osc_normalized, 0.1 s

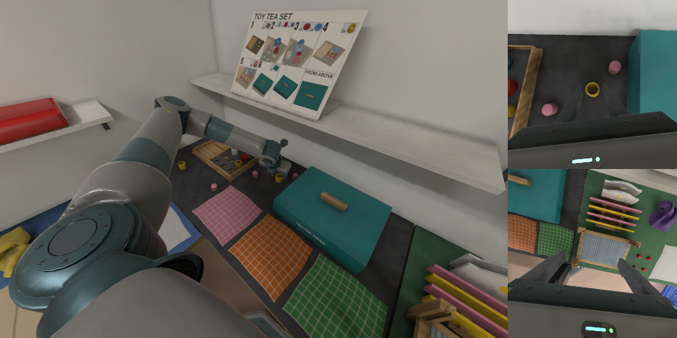R 410 -323 1147, 0 0 -100, 0 -100 0, 128. L 672 326 805, 49 6 -87, 12 -99 0, 50. Base. Head 38 42. Camera 121 51 1393, 58 46 -67, 62 -79 0

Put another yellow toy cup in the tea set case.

[0.000, 0.000, 0.000, 0.000, 0.000, 0.000, -1.00, 0.008, -0.001, -0.019, 0.000, 0.000, 0.000, 0.22, 0.000, 0.000, 0.000, 0.000, 0.000]
